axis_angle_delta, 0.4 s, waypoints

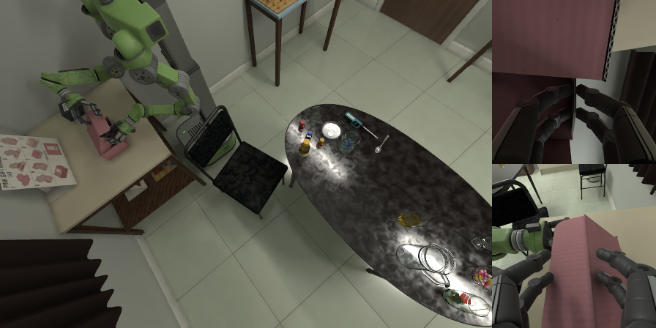R 485 -17 203, -8 76 -64, 99 2 -11, 60, tips 18 -38 146, 18 38 147, -18 39 146, -18 -38 146. L 499 104 122, 99 9 -9, -10 99 -7, 2, tips 19 9 147, 18 -9 146, -18 -10 147, -18 9 147. Base. Camera 98 1104 1092, -12 -34 -93, -78 61 -13

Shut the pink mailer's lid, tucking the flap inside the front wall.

right position: 0.0 0.0 -0.1; rotation: 0.04 -0.97 0.23 0.8; gripper: 6.0; thumb: 0.0 0.0 0.0; index: 0.0 0.0 0.0; middle: 0.0 -0.1 0.0; ring: 0.0 0.0 0.0
left position: -4.1 0.6 0.4; rotation: -0.20 0.89 0.40 0.7; gripper: 2.6; thumb: 0.0 1.4 -0.1; index: 0.0 -1.0 0.1; middle: 0.0 -1.0 0.0; ring: 0.0 1.0 0.0
base: -0.1 0.0 0.0
